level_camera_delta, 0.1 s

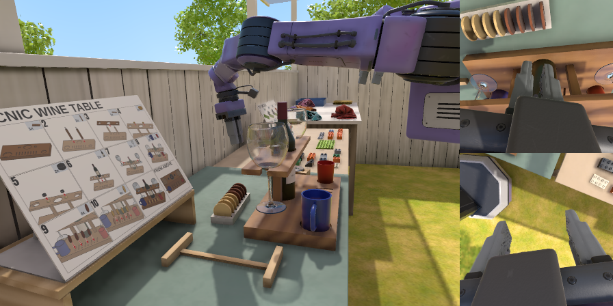R 502 29 1121, -21 98 -4, -18 1 98, 70. L 12 186 941, 15 98 -10, 62 -1 78, 13. Base. Camera 1153, -1 24 97, 100 5 0

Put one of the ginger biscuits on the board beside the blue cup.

R500499500500500499500 L498557507499477501500 B500500500
